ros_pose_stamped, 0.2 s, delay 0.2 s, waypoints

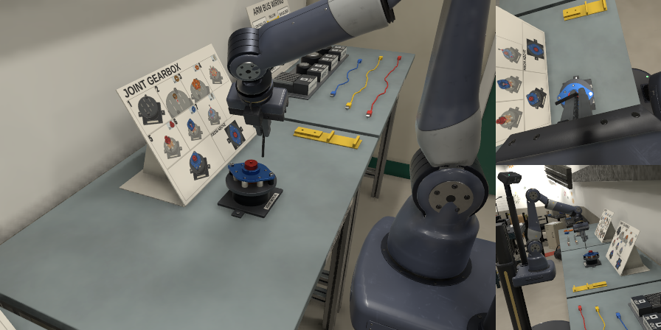R 426 -55 191, 7 -50 -86, -99 -12 -1, 5. Base. Camera 114 700 584, 36 -78 -51, -91 -42 0
pose: {position: {x: 0.4260, y: -0.0547, z: 0.1908}, orientation: {x: 0.723, y: -0.639, z: 0.200, w: 0.171}}
gripper: {position: 0.0047}
base: {forward: 0.0000, left: 0.0000, turn_left: 0.000}

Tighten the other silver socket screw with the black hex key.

pose: {position: {x: 0.4805, y: -0.0557, z: 0.1929}, orientation: {x: 0.894, y: -0.360, z: 0.249, w: 0.097}}
gripper: {position: 0.0000}
base: {forward: -0.0001, left: 0.0006, turn_left: 0.000}
